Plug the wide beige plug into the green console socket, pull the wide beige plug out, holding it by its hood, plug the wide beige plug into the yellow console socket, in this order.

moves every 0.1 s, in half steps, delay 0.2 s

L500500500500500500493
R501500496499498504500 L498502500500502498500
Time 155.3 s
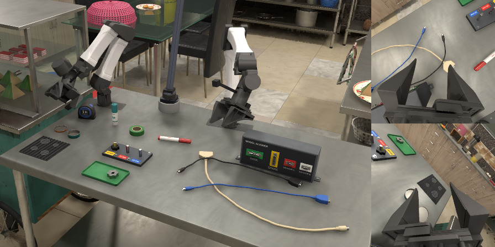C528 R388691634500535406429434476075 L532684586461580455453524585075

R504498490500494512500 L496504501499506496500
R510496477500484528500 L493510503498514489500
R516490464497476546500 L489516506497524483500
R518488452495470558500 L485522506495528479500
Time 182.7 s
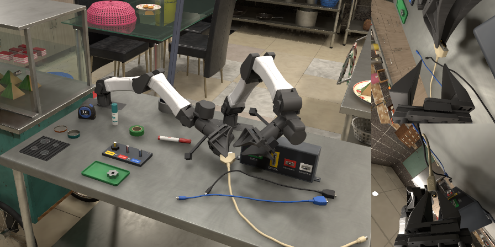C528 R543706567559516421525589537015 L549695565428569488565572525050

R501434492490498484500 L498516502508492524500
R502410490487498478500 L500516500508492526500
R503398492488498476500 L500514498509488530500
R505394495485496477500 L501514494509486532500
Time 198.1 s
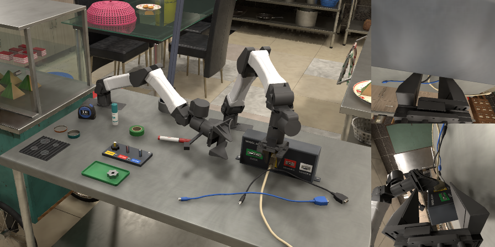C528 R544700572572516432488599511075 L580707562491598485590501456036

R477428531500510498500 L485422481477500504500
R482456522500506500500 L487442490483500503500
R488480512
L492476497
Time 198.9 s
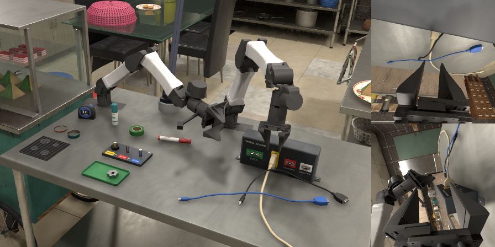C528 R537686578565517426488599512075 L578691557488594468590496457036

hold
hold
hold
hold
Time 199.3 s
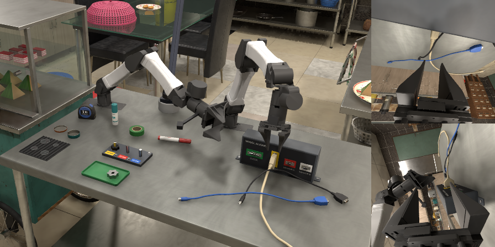C528 R537686577565517426488599512075 L578691557489594468590496457036

hold
hold
hold
hold
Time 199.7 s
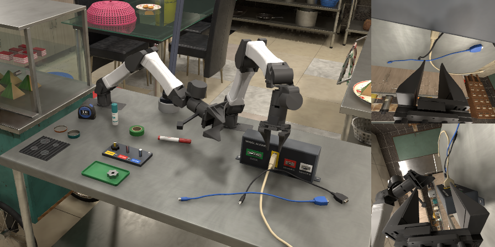C528 R537686577565517426488599512075 L578691557489594468590496457036

done
